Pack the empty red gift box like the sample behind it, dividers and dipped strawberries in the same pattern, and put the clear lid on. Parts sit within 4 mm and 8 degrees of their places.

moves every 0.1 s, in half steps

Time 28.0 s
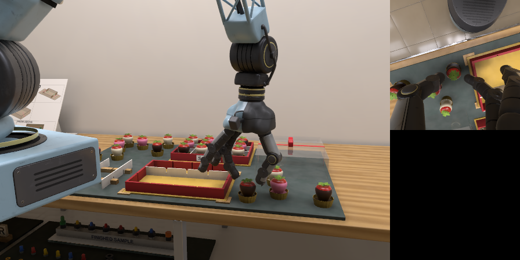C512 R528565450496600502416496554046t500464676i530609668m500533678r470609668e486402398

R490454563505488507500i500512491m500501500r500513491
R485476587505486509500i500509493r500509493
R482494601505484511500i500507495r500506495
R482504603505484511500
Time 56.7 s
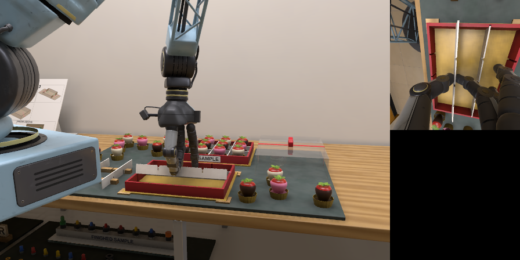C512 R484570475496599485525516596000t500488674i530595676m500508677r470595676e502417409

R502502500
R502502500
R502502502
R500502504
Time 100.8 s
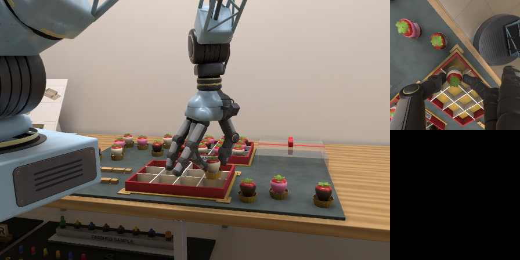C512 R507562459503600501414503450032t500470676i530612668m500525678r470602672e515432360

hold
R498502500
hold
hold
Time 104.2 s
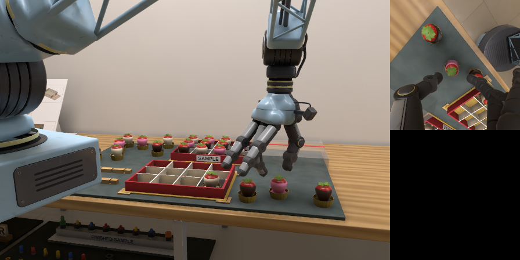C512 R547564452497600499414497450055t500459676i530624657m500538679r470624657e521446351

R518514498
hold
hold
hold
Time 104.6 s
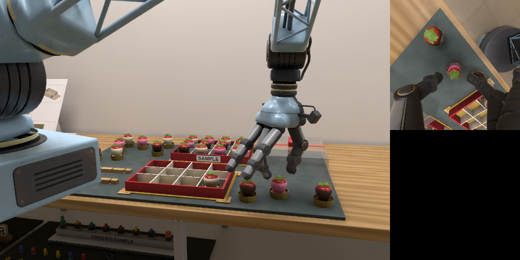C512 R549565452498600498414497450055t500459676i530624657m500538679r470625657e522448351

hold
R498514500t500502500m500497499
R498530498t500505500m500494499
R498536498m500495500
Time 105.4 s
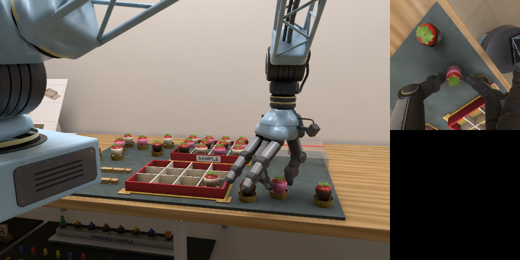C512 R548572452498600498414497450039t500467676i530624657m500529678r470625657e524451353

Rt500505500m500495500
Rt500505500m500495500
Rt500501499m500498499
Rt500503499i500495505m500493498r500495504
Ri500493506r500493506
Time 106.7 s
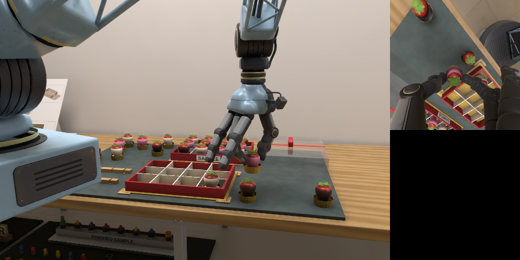C512 R531558462501600500414501450032t500470676i530608670m500526678r470606671e519440357

R409498549e498480552
R411506550500498498500i500499500e501486557
R422512545502498498500i500497502e501490555
R444520531e505500543
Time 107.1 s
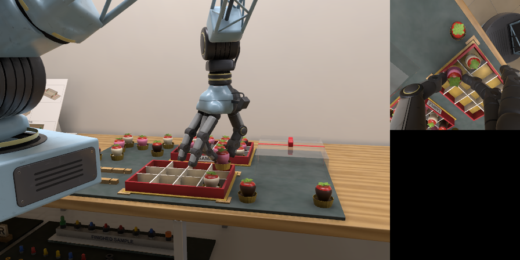C512 R513560472503600500414503449032t500470676i530605671m500526678r470603672e519436370

R468524516e509508527
R487518506e508510513
R498506502500500500500e504504502
hold
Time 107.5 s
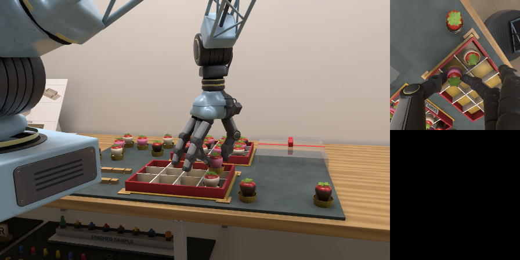C512 R511563474503600500414503449032t500470676i530604672m500526678r470603672e520437374

hold
R500500500
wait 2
R500520500
R500540500
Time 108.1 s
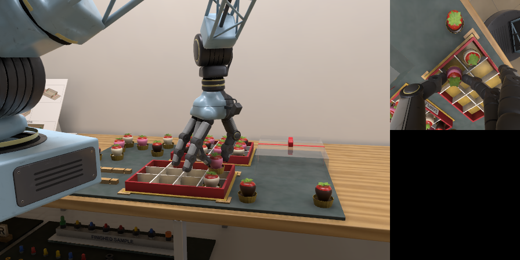C512 R511564474503600501414503449032t500470676i530604672m500526678r470603672e521437374

R500540500
R500526500
R498512500
hold
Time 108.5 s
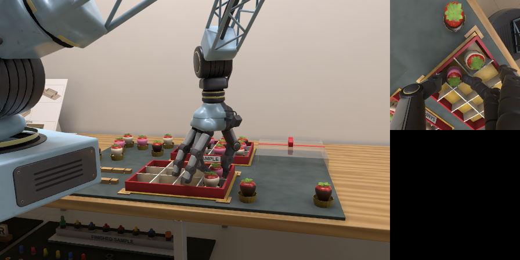C512 R511571474503600501414503449032t500470676i530604672m500526678r470603672e523440377

hold
hold
R500500500t500502499m500497499
R500502500t500499500m500499500
R500502500m500501500
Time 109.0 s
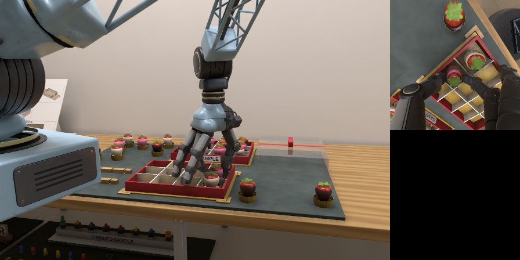C512 R511571474503600501414503449034t500469676i530604672m500526678r470603672e523440377

Rt500499500
Rt500499500m500501500
Rt500499500m500502500
R500496500t500495500i500501499m500505500r500501499
R500488500t500491500i500511493m500509500r500511493e499500490
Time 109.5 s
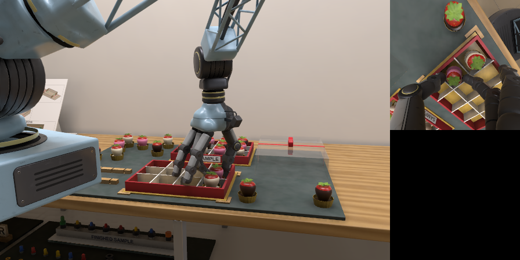C512 R511571474503600501414503449041t500466676i530604672m500530678r470603672e523440377

R500472500i500515490m500509500r500515490
R506460497t500495500i500515489r500514491
R528458485i500510492r500511492
R556466469500500502500i500507494r500508494e490494446
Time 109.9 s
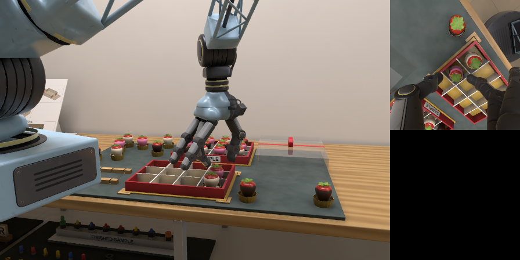C512 R515563472503600500414503449054t500460676i530621660m500538678r470621660e520437372

R580476455e498510435
R591488451500500502500e500518437
R593496449498502502500i500501499r500501499e501520444
R593500449i500501499e502522450
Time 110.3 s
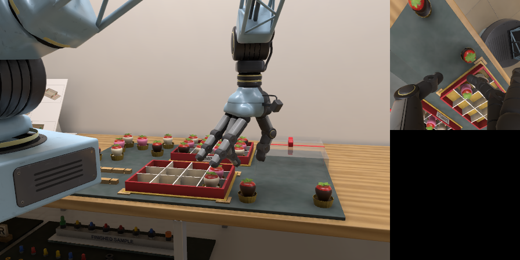C512 R534560461500600500414500450055t500460676i530624658m500538678r470624658e520440359

R593502449498500502500e503522456
R593504449e503524460
R593504449r500502498e504526464
R593506449500500500500
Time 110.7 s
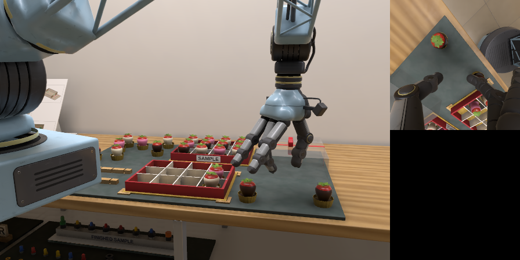C512 R554561449499600499414499449055t500460676i530625657m500538678r470623658e521446349

R591510451
R584514456498500500500e508528483
R565516466498500500500e509528489
R541518477e509522493
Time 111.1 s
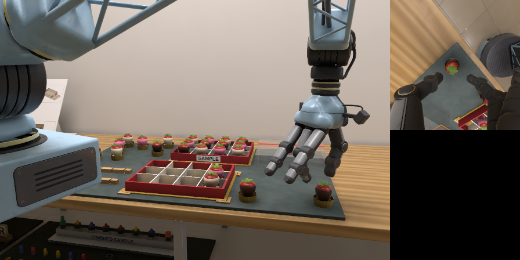C512 R570564440497600499414497449055t500460676i530625657m500538678r470623659e522452345

R520510488
hold
R500500500
hold
hold
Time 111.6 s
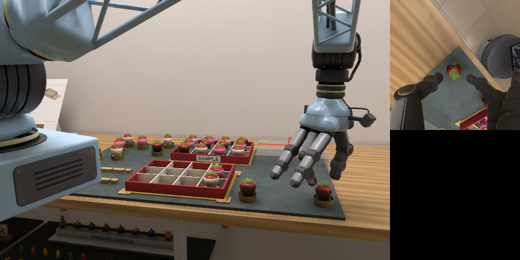C512 R571565439498600499414498449055t500460676i530625657m500538678r470623659e523453344

hold
R500516500t500503500m500497500r500502498
R502532500t500505500m500495500
R502538500m500495500
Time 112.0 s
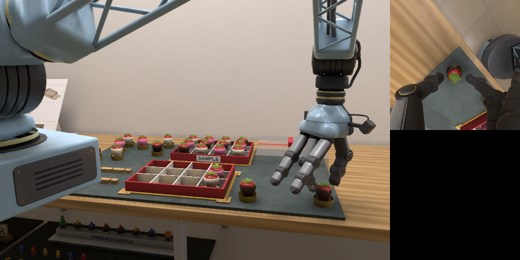C512 R571569439498600499414498449049t500463676i530625657m500535678r470622659e524455345

R500530500498500500500t500505500m500495500
R500516500t500505500m500495500
R500504502500500500500t500505500m500495500
Rt500505500m500495500
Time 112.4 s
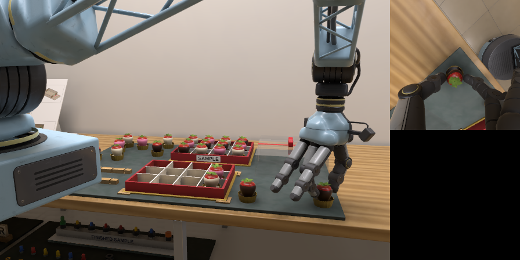C512 R571572439498600498414497449037t500468676i530625657m500529678r470622659e525457346

Rt500505500m500495500
R500500500t500505500m500495500
Rt500502500i500499501m500496499r500502498
Rt500503499i500494505m500493498r500498501
Ri500493506r500495504
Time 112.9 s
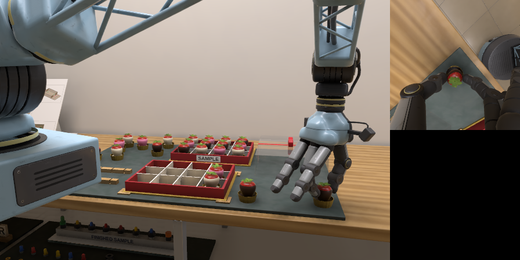C512 R571572439498600498414497449033t500470676i530622660m500527678r470618662e525457346

R498496502t500505499i500493506m500492498r500495504
R494474503i500492506r500497502e493490495
R483450508i500492506e485474492
R457440521e480458502
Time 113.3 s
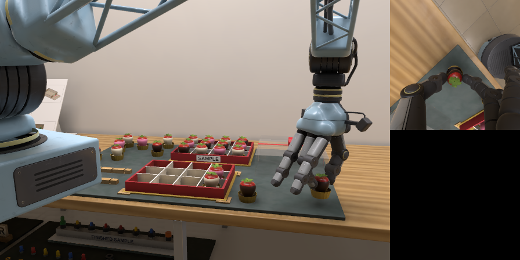C512 R569565441498600498414498449032t500471676i530612667m500526678r470609669e523454345

R429442536500500498500i500494504r500502498e479450510
R410456544e480452516
R404468547e483456522
R401482548502500500500i500497501e487464525
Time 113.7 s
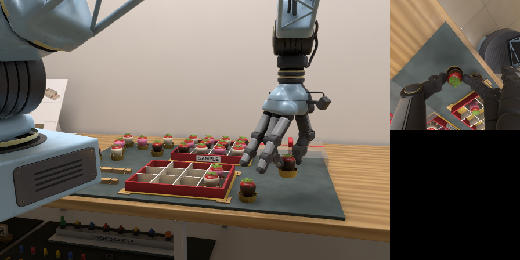C512 R550557450500600499414499449032t500471676i530608670m500526678r470607671e519444349

R399488550e490468531
R397490548i500497502e493472537
R397492550500500500500i500497502e495472544
R397494552e496474548
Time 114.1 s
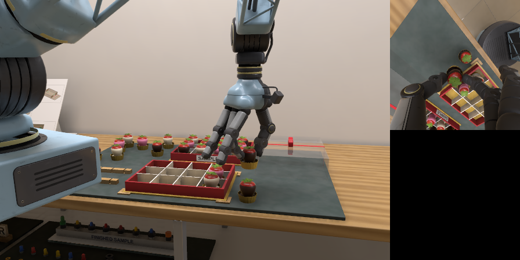C512 R528555461501600499414501449032t500471676i530604672m500526678r470606671e517437357

R399494550502500500500e496478552
R399498550e495478554
R399502548502500500500e497482562
R403514549e502490569
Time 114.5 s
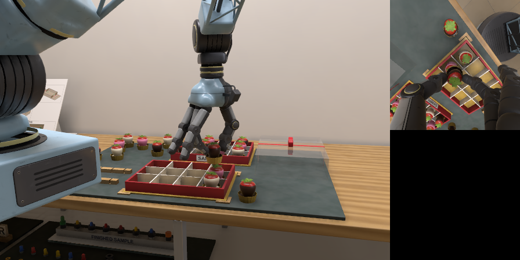C512 R507556472502600500414502450032t500471676i530603673m500526678r470606671e516431369

R412524542e505498571
R440534529e509508556
R470536515e512514536
R489524505e508514515
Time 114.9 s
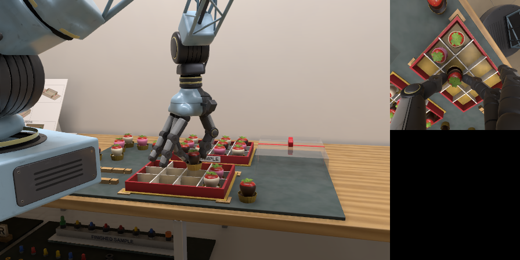C512 R496562478502600500414502450032t500471676i530603673m500526678r470606671e518432382

R498510500e504506502
Re502502498
hold
hold
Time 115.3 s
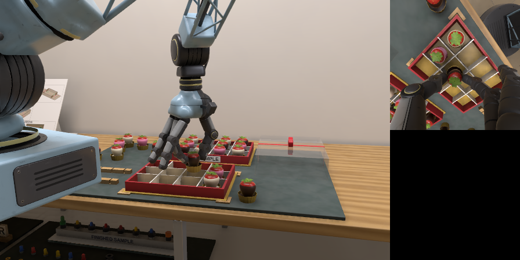C512 R496563478501600500414501450032t500471676i530603673m500526678r470606671e518432382

hold
hold
R500520500500500498500
R502540500
R502540502e516524516
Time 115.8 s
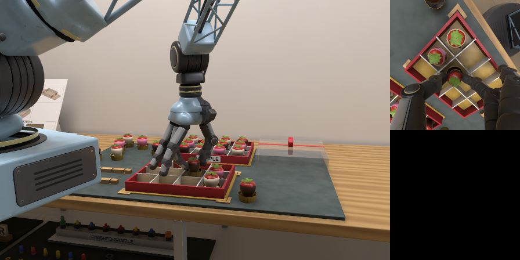C512 R496569478502600500414502450032t500471676i530603673m500526678r470606671e519434385

R502526500
R500512498
R498504500
hold
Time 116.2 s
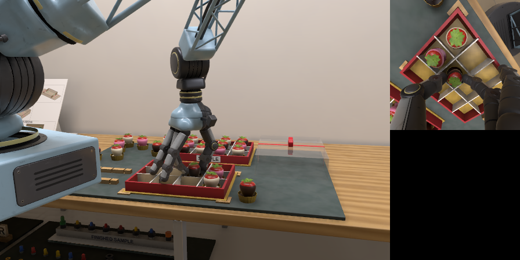C512 R496571478502600500414502450032t500471676i530603673m500526678r470606671e521437386

hold
R500500500t500504499m500495499r500505497
R500502502t500501500m500498500r500502499
Rt500499500m500501500r500501500
R500500500r500499501
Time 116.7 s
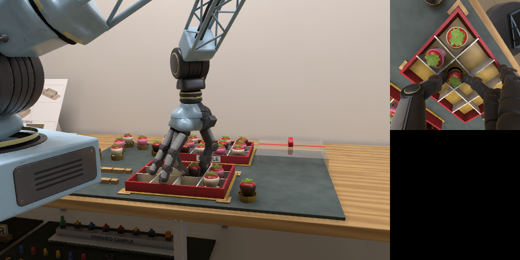C512 R496571478502600500414502450034t500470676i530603673m500527678r470607671e521437386

Rt500499500m500501500
Rt500499500
R500496500t500497500i500501499m500503500r500501499
R500488500t500492499i500508495m500507499r500507495
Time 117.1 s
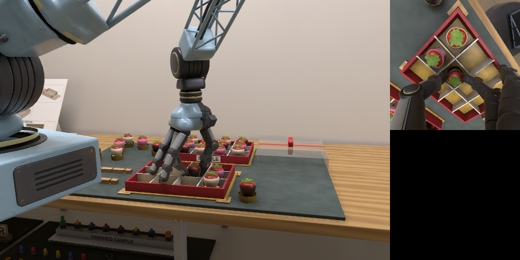C512 R496571478502600501414502450038t500468676i530603672m500529678r470607671e521437386

R498472502t500489499i500515490m500510499r500512491
R495460509t500492500i500515490m500508500r500512491
R478464536t500496500i500513491r500511491e491490523
R460474566i500508494r500508494e497502558
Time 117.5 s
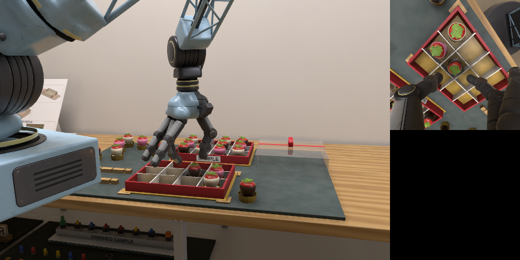C512 R493564483502600501414502450055t500460676i530622660m500538678r470621661e519433387

R445486586i500504496e497508588
R440492594498498502500i500502498r500502498e496512600
R438496593e493518604
R440498595r500502498e490520602
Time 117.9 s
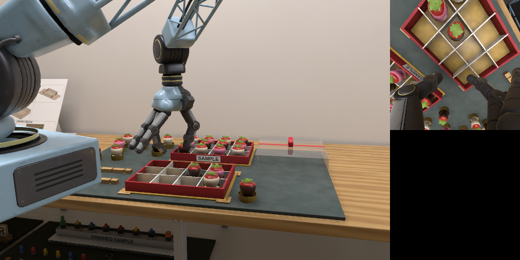C512 R481562503501600499414501449055t500460676i530624657m500538678r470621660e518436407

R440498595r500504496e486522599
R440500595
R440500595502500502500
R438500595r500505496e475528594
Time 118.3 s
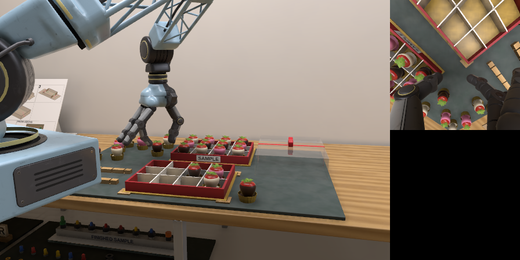C512 R468562524500600499414500449055t500460676i530624657m500538678r470622660e514441429

R440500594500500502500e473530591
R440500594r500503497e467530591
R438500595e461530588
R438498595502500500500r500499500e457532585
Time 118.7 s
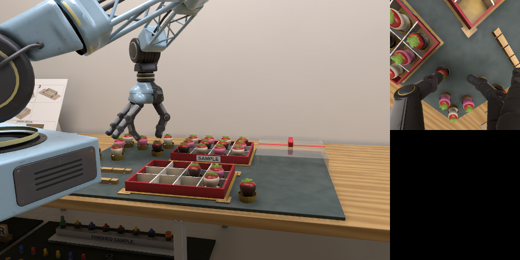C512 R455562544499600498414499449055t500460676i530624657m500538678r470625656e507448449

R438498595e454532583
R440500595e448534582
R440502595502500500500r500501500e444536580
R440504594502500502500r500500501e440536577
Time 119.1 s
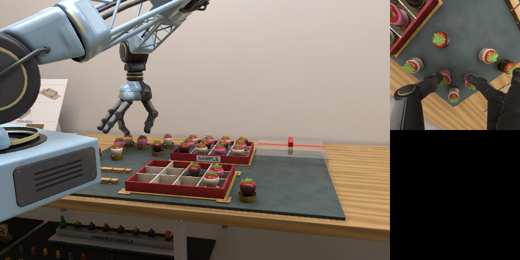C512 R442562565499600498414498449055t500460676i530624657m500538678r470626656e497455467

R441506592r500500501e439540575
R445508586e439542569
R458514567502500500500
R473518543r500501499
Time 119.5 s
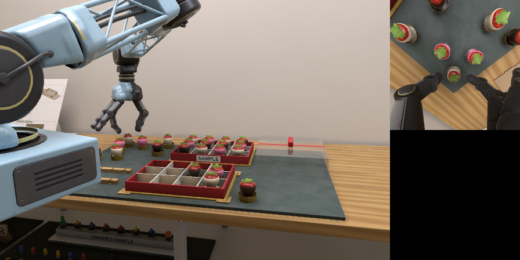C512 R431564581498600498414497449055t500460676i530624657m500538678r470623658e484464482

R489512521
hold
R500498500
hold
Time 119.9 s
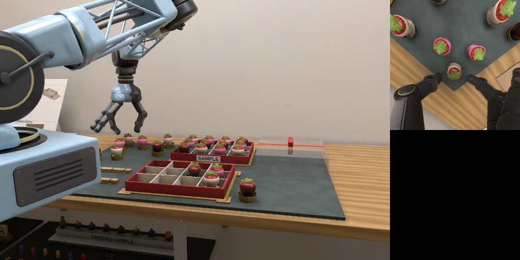C512 R430565583498600499414497449055t500460676i530624657m500538678r470623658e482466484

hold
hold
hold
hold
R502516500t500504500m500496500
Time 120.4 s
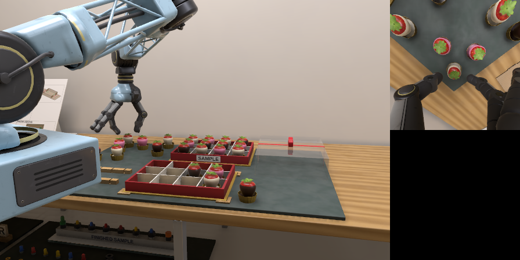C512 R430565583498600499414497449055t500460676i530624657m500538678r470623658e482466484

R502530498t500505500m500495500
R500536498t500505500m500495500
R500528500t500505500m500495500
R500516500t500505500m500495500
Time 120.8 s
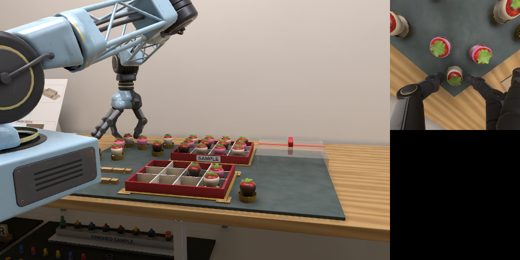C512 R431572583498600499414497449043t500465676i530624657m500532678r470623658e482469485

Rt500505500m500495500
Rt500505500m500495500
Rt500505500m500495500
Rt500505500m500495500
Rt500502499i500499500m500496499r500501499
